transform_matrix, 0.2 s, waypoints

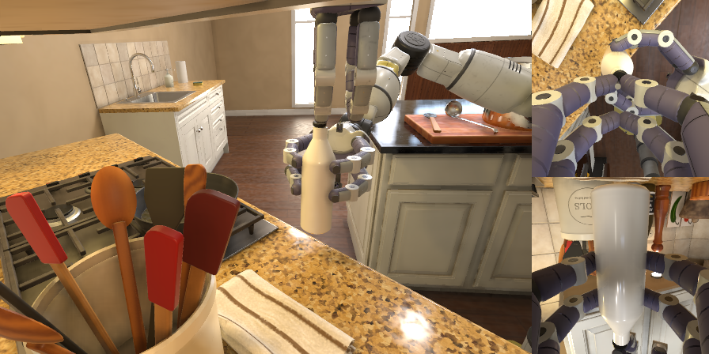R 824 236 178, 33 94 1, -94 33 0, 50, tips 30 -37 233, 29 39 233, -29 38 233, -29 -36 233. L 790 223 304, 0 0 -100, 0 -100 0, 0, tips 29 10 233, 29 -15 233, -29 -10 233, -29 8 233. Camera 847 767 427, 13 -90 -42, -99 -12 -4
right matrix: 0.002 -0.944 0.331 0.824 0.006 0.331 0.944 0.236 -1.000 0.001 0.006 0.178; gripper: 0.050; thumb: 0.030 -0.037 0.233; index: 0.029 0.039 0.233; middle: -0.029 0.038 0.233; ring: -0.029 -0.036 0.233
left matrix: 1.000 -0.001 0.004 0.790 -0.001 -1.000 -0.001 0.223 0.004 0.001 -1.000 0.304; gripper: 0.000; thumb: 0.029 0.010 0.233; index: 0.029 -0.015 0.233; middle: -0.029 -0.010 0.233; ring: -0.029 0.008 0.233

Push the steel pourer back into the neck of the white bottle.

right matrix: 0.000 -0.944 0.331 0.824 0.003 0.331 0.944 0.236 -1.000 0.001 0.003 0.175; gripper: 0.035; thumb: 0.030 0.001 0.218; index: 0.029 -0.015 0.208; middle: -0.029 -0.016 0.209; ring: -0.029 0.016 0.209
left matrix: 1.000 0.000 0.000 0.790 0.000 -1.000 0.000 0.223 0.000 0.000 -1.000 0.304; thumb: 0.029 -0.021 0.215; index: 0.029 0.031 0.206; middle: -0.029 0.035 0.205; ring: -0.029 -0.037 0.204
